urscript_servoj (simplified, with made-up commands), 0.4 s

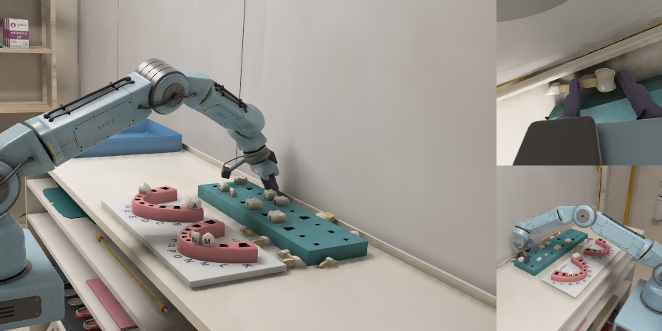R joints -7 61 19 58 -51 53 32, 788 162 24, 39 -7 -92, -17 -98 0, 53. Torso joints 494. Base. Camera -87 -1200 471, 50 84 -23, 87 -50 6
servoj([-0.1232, 1.0653, 0.3269, 1.0065, -0.8875, 0.9266, 0.5515])
rq_move(68)
set_torso([0.494])
set_base([0.000, 0.000, 0.0000])

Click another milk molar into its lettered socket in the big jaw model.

rq_move(205)
